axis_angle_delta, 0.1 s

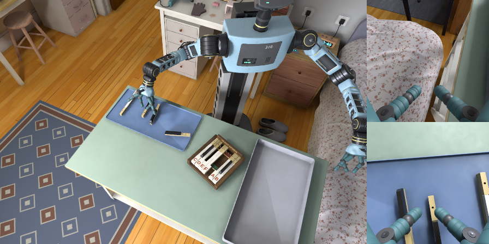R 177 -602 94, 43 -30 -85, -58 -82 0, 112, tips 19 -88 118, 19 88 118, -19 17 131, -19 -17 131. L 662 367 125, 70 -15 -69, -20 -98 1, 112, tips 19 88 119, 19 -88 119, -19 -17 132, -19 17 131. Base. Camera 1061 -457 1254, -55 5 -83, 9 100 0

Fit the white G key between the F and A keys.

right position: -5.3 -5.3 0.0; rotation: 0.35 0.58 0.74 3.4; thumb: 0.0 0.0 0.0; index: 0.0 0.0 0.0; middle: 0.0 0.0 0.0; ring: 0.0 0.0 0.0
left rotation: 0.75 0.30 0.58 0.1; thumb: 0.0 0.1 0.0; index: 0.0 0.0 0.0; middle: 0.0 0.0 0.0; ring: 0.0 0.0 0.0
